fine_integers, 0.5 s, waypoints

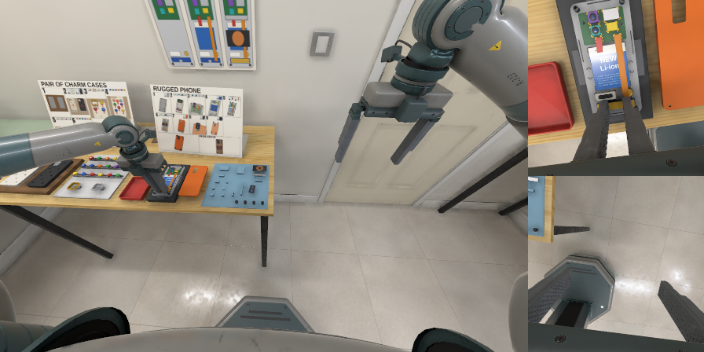R 467 -234 1088, 0 0 -100, 0 -100 0, 128. L 525 420 841, -1 1 -100, -1 -100 -1, 20. Base. Camera 133 5 1381, 66 3 -75, 5 -100 0
46672,-23422,108828,-31395,-2,26,12800,52462,42011,84092,-31360,210,83,2008,0,0,0

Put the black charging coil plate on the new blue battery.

46695,-23399,108832,-31392,0,17,12800,55119,35789,87103,-31382,152,27,7003,3,1,-1
